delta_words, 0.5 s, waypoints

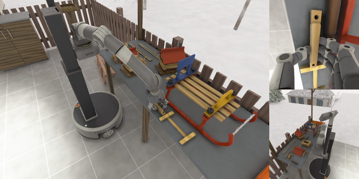R 158 839 686, 21 97 11, 86 -24 45, 18, tips 0 -20 174, 30 21 177, 0 21 177, -30 21 177. Base. Camera 867, -1 69 72, 100 2 0

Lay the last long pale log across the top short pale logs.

R left 6 up 32 away 4 cw 1 close 15t500522490i500487496m500487496r500487496
